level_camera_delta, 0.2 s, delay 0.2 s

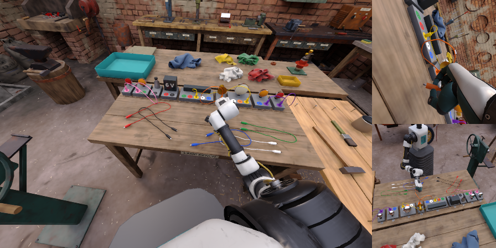R 237 531 542, 43 85 30, -29 -18 94, 2, tips 17 34 107, 19 56 108, 6 45 63, -10 42 56, -22 41 51. Base. Camera 1390, 2 78 63, 100 -3 0

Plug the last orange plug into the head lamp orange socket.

R614491528507486461498t501513494i502488493m500500500r500500500l500500500 B500500500
